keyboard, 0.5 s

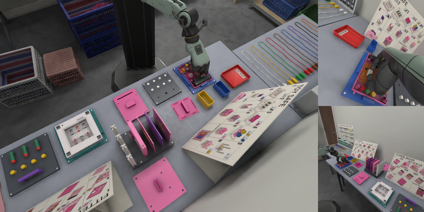R 210 741 590, 1 100 5, 48 4 -87, 8, tips 22 37 129, 24 72 131, 8 55 75, -14 52 68. Base. Camera 770, 1 89 45, 100 -1 0

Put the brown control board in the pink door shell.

> r5 thumb 0 -7 3 index -1 7 3
